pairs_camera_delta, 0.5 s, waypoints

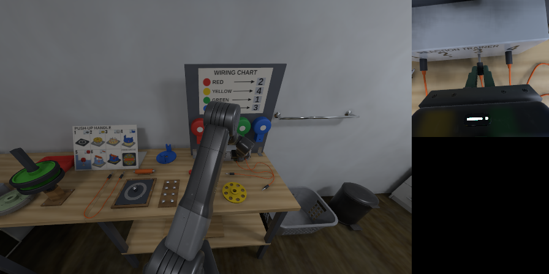R 211 156 952, -3 48 88, 100 -3 5, 14. Base. Camera 1484, 0 -85 -53

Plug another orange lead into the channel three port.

position x=-1 y=-11 z=+16 rotation rx=+0.0 ry=-0.1 rz=+0.0 grip=-13 | base forward=+0 left=+0 turn_left=+0.0
